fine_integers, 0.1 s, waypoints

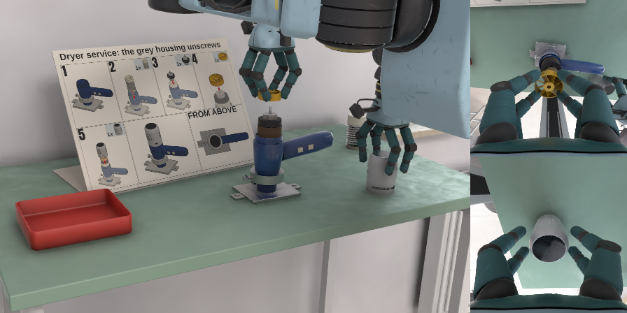R 370 -175 63, 0 0 -100, 99 -13 0, 65, tips 19 -41 131, 19 40 131, -19 41 131, -19 -41 131. L 475 44 210, 0 0 -100, 0 -100 0, 23, tips 19 20 130, 19 -19 130, -19 -19 130, -19 20 130. Base. Camera -477 777 477, 78 -54 -32, -56 -83 3
37015,-17498,6338,-23561,-20753,-12,6504,1911,-4088,13054,1857,4036,13055,-1857,4092,13078,-1857,-4138,13057,47461,4419,21049,31405,-2,-6,2262,1924,1964,13005,1857,-1918,13023,-1857,-1939,13043,-1857,2033,13042,0,0,0

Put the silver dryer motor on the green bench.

37280,-16893,10893,-23460,-20852,-16,6720,1864,-4141,13051,1857,4199,13051,-1857,4236,13067,-1857,-4200,13049,45654,8394,21523,31415,3,-25,771,1867,1140,12746,1857,-577,12511,-1857,-597,12575,-1857,579,12559,5,-7,-7
